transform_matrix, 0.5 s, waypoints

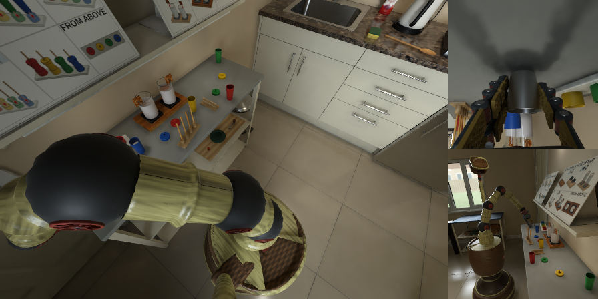R 508 308 38, 50 -59 -63, 77 64 0, 42. Base. Camera 27 152 687, 40 -34 -85, -65 -76 1
matrix: -0.402 0.769 0.497 0.508 0.488 0.640 -0.594 0.308 -0.775 0.004 -0.632 0.038; gripper: 0.042
base: 0.000 0.000 0.000

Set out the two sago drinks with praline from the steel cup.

matrix: -0.404 0.767 0.499 0.508 0.487 0.642 -0.593 0.307 -0.775 0.003 -0.632 0.031; gripper: 0.032
